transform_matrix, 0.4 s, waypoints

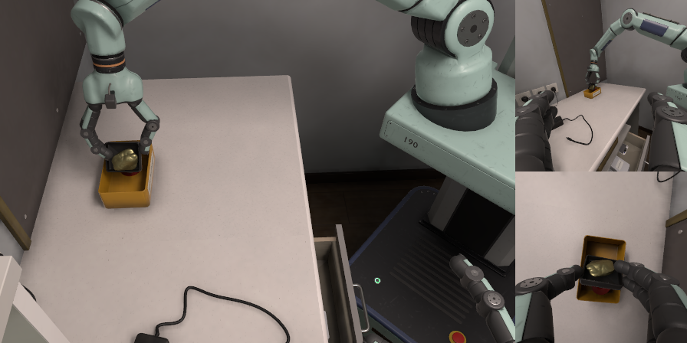R 605 -624 118, 22 18 -96, 75 -66 5, 60, tips 0 -43 176, 15 31 176, -15 48 178. L 589 34 284, -12 -99 -7, -99 13 -4, 152, tips 0 92 177, 15 -91 178, -15 -91 178. Camera 924 49 883, -47 -42 -78, -67 74 0
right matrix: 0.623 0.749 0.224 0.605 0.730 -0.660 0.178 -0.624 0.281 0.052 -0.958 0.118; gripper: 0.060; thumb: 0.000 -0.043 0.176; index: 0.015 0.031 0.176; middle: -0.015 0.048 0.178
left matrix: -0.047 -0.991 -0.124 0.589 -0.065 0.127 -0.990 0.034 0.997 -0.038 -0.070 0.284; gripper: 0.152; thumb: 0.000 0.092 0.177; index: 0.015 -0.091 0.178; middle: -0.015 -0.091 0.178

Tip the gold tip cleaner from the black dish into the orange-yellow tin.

right matrix: 0.654 0.756 0.018 0.613 0.756 -0.654 0.002 -0.617 0.013 0.012 -1.000 0.097; gripper: 0.045; thumb: 0.000 -0.031 0.174; middle: -0.015 0.029 0.175
left matrix: -0.047 -0.991 -0.124 0.589 -0.064 0.127 -0.990 0.035 0.997 -0.038 -0.070 0.284
